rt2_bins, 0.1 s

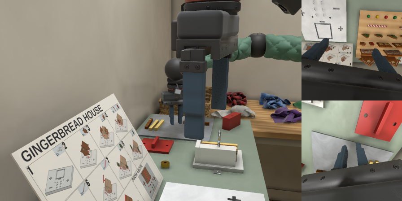R 813 -36 87, 0 0 -100, 79 62 0, 22. L 519 631 347, 0 0 -100, 0 100 0, 110. Base. Camera 436 968 453, 42 -87 -25, -90 -43 -2

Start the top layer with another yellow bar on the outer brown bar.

0 144 125 125 129 127 114 204 128 128 128 128 128 128 0 128 128 128
